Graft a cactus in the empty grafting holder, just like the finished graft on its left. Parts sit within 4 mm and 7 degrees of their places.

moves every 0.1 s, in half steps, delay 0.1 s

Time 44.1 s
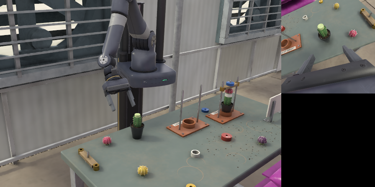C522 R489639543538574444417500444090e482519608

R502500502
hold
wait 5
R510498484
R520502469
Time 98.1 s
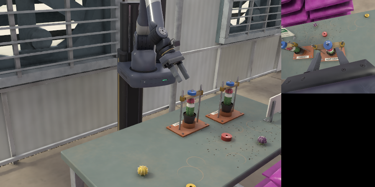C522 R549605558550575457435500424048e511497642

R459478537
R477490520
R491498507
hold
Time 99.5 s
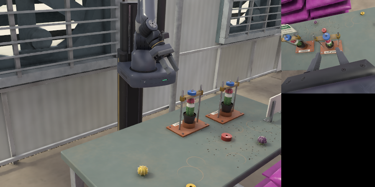C522 R542602565550575457435500424048e509496648

hold
hold
hold
hold
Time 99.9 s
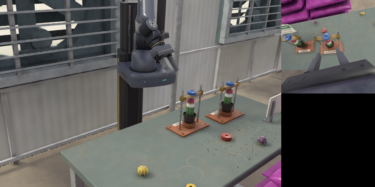C522 R542602565550575457435500424048e509496648

done
